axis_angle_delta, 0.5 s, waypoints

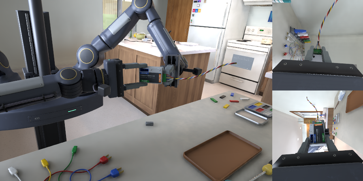R 467 220 236, 23 97 5, 10 3 -99, 50. L 520 274 237, 58 -81 4, -10 -2 100, 25. Camera 917 -122 409, -76 53 -38, 56 83 5

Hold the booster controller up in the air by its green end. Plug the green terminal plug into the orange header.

right position: -0.2 0.0 0.0; rotation: 0.42 -0.66 0.62 0.2; gripper: 4.0
left position: 0.1 0.1 0.0; rotation: 0.18 0.01 0.98 0.5; gripper: 4.2
